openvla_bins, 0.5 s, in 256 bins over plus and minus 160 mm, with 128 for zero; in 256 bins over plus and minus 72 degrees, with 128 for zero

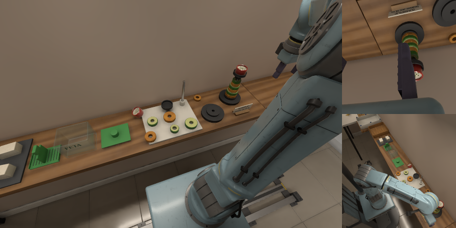R 373 -139 514, 0 63 78, -95 25 -20, 72. Base. Camera 573, 0 -63 -78

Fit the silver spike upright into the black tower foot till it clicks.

128 128 128 128 128 128 255 128 147 128
